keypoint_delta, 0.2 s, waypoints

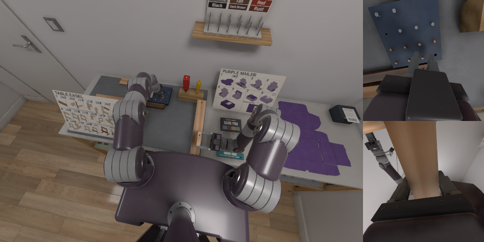R 95 745 277, -98 -2 17, -17 33 -93, 70. L -158 844 655, 12 97 21, 86 1 -51, 25. Base. Head 10 62. Camera 926, 0 88 47, 100 0 0

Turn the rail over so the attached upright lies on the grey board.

R499519495500520496502478507 L500500500 B500500500 E501500
